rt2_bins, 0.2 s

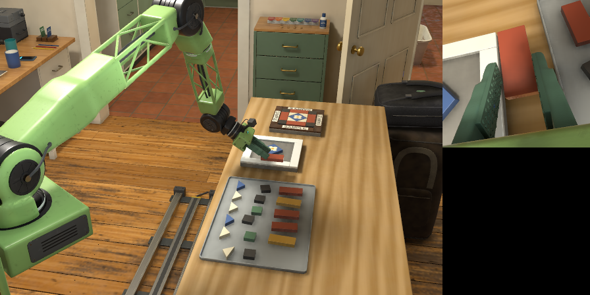R 1004 14 911, 44 -70 -57, -84 -54 1, 33. Base. Camera -309 -1047 1886, 62 61 -49, 70 -71 -1

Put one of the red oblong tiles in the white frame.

0 155 154 121 128 128 125 183 128 128 128
